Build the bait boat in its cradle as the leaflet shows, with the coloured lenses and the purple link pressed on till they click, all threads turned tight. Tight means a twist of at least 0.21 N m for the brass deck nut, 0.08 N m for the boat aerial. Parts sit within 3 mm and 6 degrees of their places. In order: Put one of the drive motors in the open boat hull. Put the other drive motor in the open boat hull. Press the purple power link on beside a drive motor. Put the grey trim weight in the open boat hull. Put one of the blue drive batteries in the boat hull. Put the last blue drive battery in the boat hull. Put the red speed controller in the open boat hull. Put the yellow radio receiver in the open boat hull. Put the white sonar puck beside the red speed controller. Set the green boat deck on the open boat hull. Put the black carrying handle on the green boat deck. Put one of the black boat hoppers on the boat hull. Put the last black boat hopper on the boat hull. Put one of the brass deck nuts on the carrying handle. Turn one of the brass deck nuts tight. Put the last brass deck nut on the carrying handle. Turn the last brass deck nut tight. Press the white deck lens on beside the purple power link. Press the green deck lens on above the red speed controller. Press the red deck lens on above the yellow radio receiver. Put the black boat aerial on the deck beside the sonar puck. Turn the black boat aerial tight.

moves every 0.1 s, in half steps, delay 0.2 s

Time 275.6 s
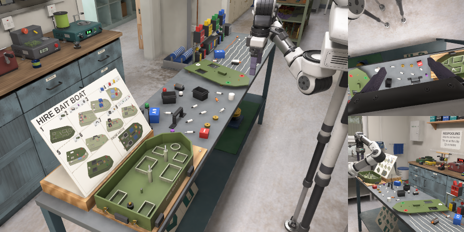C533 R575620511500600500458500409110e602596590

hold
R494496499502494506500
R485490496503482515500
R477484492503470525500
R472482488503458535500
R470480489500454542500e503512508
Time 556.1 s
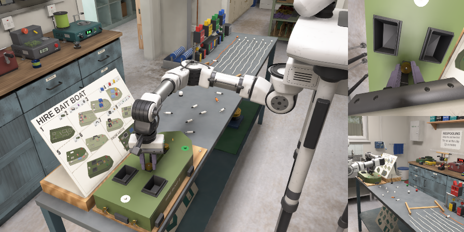C533 R473678437500600499401500516026e512627518

R498500504502610499500e500490497
R500500503502570499500
R498500501500526500500
hold
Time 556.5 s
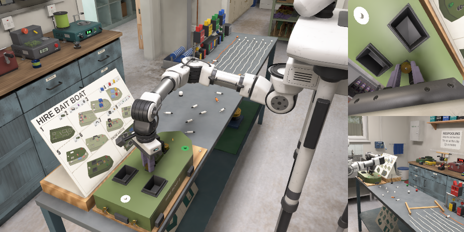C533 R472678437500600499440501580026e512624518

hold
R500500500500500500507
hold
hold
hold
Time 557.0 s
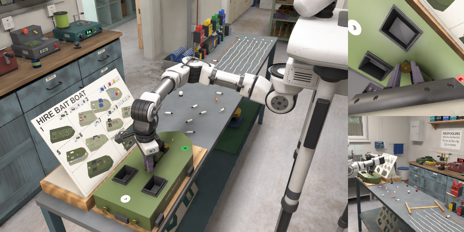C533 R472678437500600499458501591026e512624518

R500500500500476500500
R503500500500438500500
R503500500500410500500
R503500500500402500500
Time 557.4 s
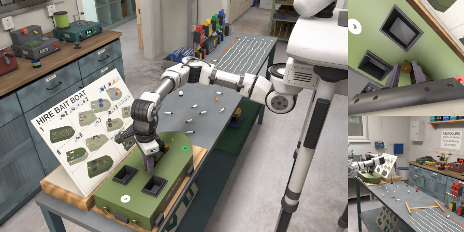C533 R472678438500600499452501588033e512624518

R501500502500400500500
R500500503500400500500
R500500503500422500467
R501500502500462500500
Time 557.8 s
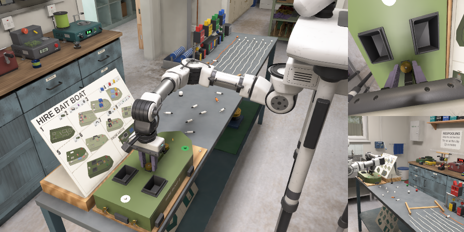C533 R473678438500600499407500537033e512626518

hold
hold
hold
hold
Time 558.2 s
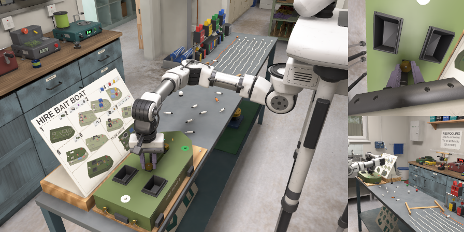C533 R473678438500600500400500502027e512627519

R500500500500518500500
R500500500500550500500e499502498
R500500500500556500500
R500500500500530500500
hold
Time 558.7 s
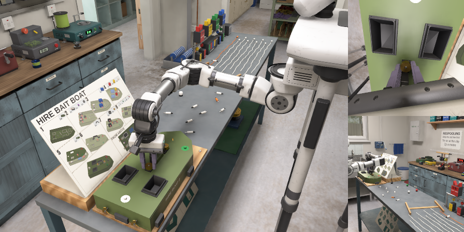C533 R473678438500600500402500519026e512627519

hold
R500500500500534500500
R500500500500562500500
R500500500500546500500
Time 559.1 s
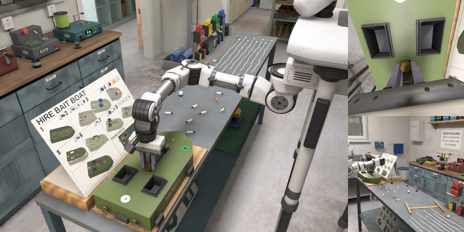C533 R473678438500600499405500532026e512627519

R500500500500518500500
hold
hold
R500500500500506500500
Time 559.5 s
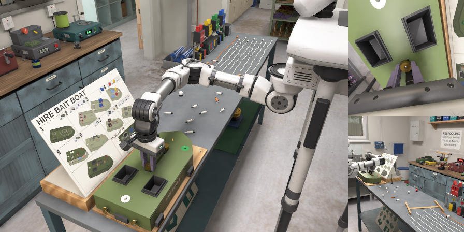C533 R473678438500600499419500558026e512626519

R500500500500512500500
R500500500500510500500
hold
hold
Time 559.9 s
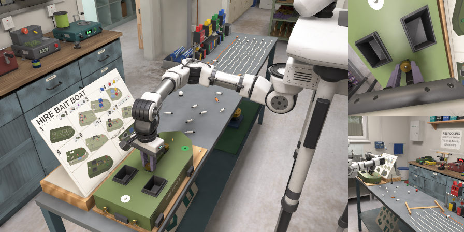C533 R473678438500600499421500561026e512626519

R500500500500502500510
R500500500500502500509
hold
hold
hold
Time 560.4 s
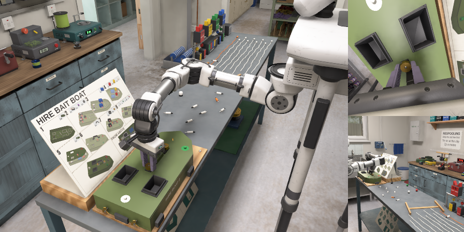C533 R473678438500600499422500563035e512626519

hold
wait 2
R500474500
R500446503
R501426509
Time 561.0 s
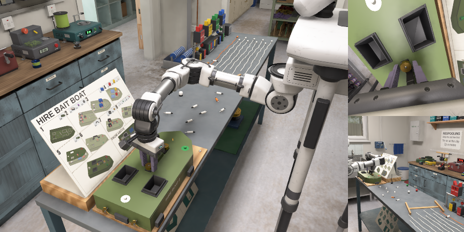C533 R473678438500600499422500563035e512626519

R503422525
R511446566
R517478606
R521496625
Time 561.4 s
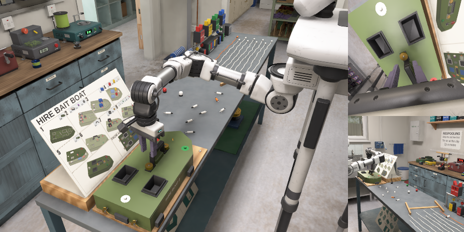C533 R474662442500600499422500563035e514619520

R521502625499500498503e559514598
R522508622e564524595
R522514622
R521520625
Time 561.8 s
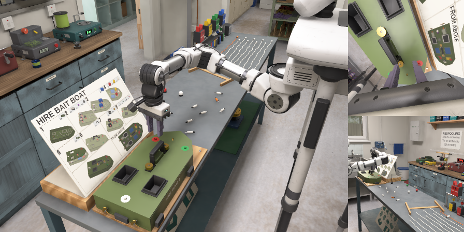C533 R479662468500600499422501563035e526619540

R521520625e583504573
R522520622e590488566
R522518622
R520518624
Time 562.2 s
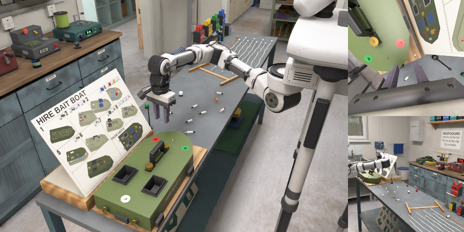C533 R484666495500600499422501563038e542622558

R520520624
R520522624
R523520624
R523520624
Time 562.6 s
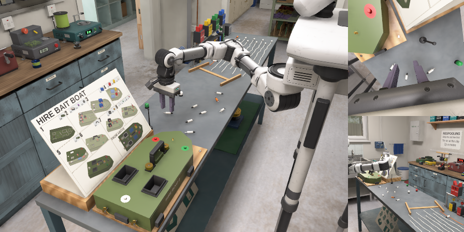C533 R489670522500600499422501563038e561624570

R522520622
R520520624
R520520624
R520520624
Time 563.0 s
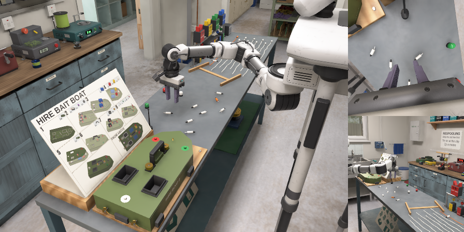C533 R494674549500600499422501563038e577628575

R522520622
R522520622e528516504
R521520621e520516503
R520520614e511510502
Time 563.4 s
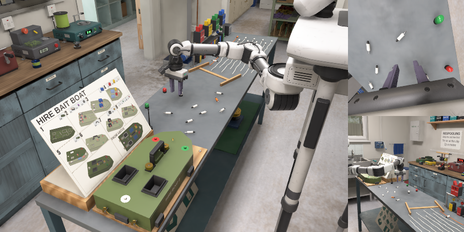C533 R498678576500600499422500563038e587631577

R518518603e506510501
R514512581
R508508556
R503506528
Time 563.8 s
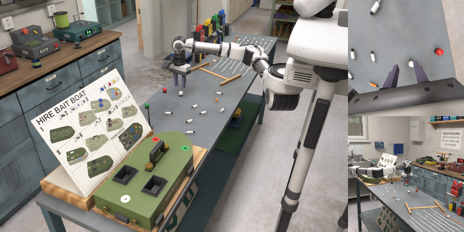C533 R503682599500600499422500563038e590634578

hold
R500500500
hold
R500502500
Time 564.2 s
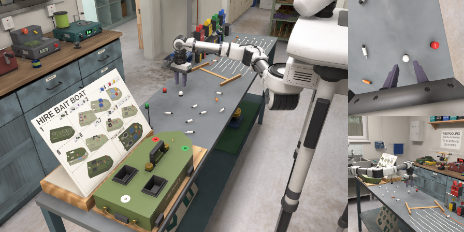C533 R504683604500600499422500563038e589635578

R500520500
R499538498
R499550498
R500552500
R502546499
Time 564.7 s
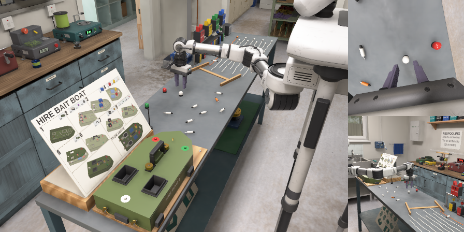C533 R504687604500600500422500563038e589637578

R500534500
R500518500
hold
R500500500
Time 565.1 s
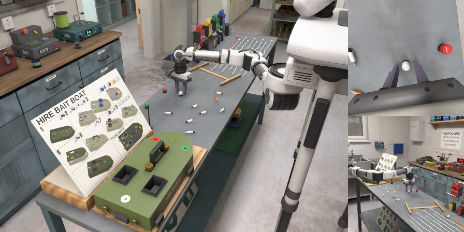C533 R504697604500600500422500563038e590641578

R500500500502500499462
hold
R500500500500500500500
hold
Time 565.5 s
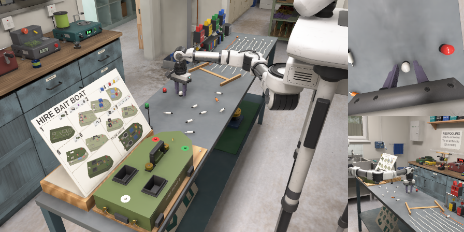C533 R504698604500600500422500563038e590642578

hold
hold
hold
hold
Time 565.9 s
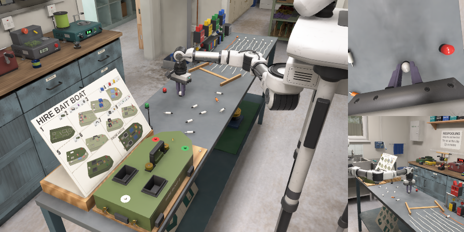C533 R504698605500600500422500563021e590642578

R500468500
R498440494
R490446455
R480468414
R474480388
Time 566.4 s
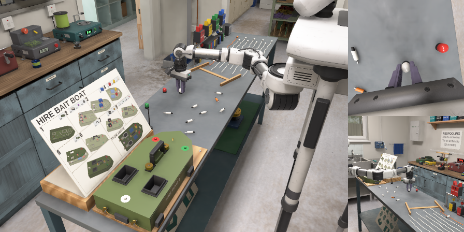C533 R504691604500600500422500563021e590638578

R472478382
R472476379500502500500
R473478377e465498496
R473478377e458494493
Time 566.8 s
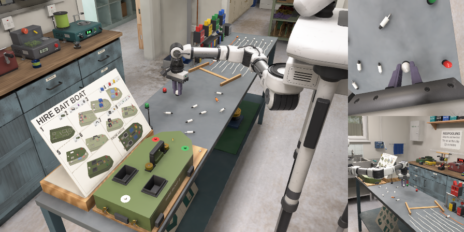C533 R498686582500600501422500563021e588635578

R471478378e454488491
R471478378
R471478378498502501500
R471478378
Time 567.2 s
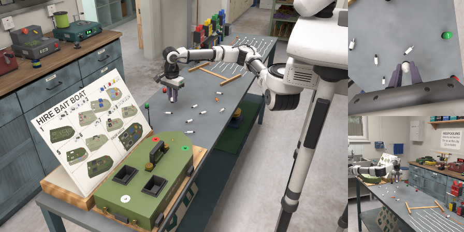C533 R492681556500600501423500564021e579633576

R473478377
R473478377
R471478378500502500500
R471478378
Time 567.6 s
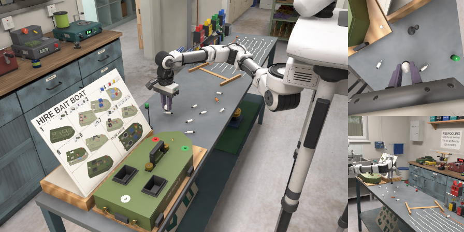C533 R486676529500600500424500564021e564629572

R473478377
R472478379
R472478379e418490431
R473478377498502501500e421490424
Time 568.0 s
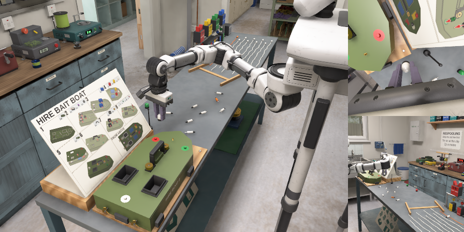C533 R480671503500600501424500565021e546624561

R471478378
R472478379
R474480378500500500500
R473482377500502500500
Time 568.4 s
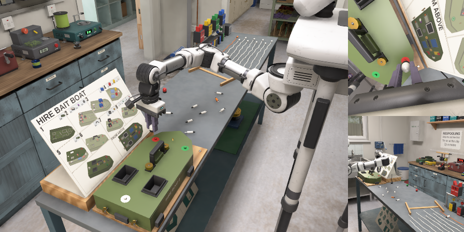C533 R473666476500600500425500566021e529621545

R471488378
R471502378
R472516379
R474526378
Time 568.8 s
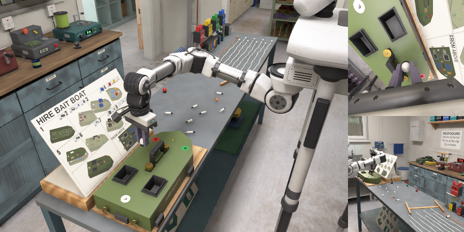C533 R468663453500600500425500566021e516617523

R473532381
R474534388501502502500
R477532400
R482528424
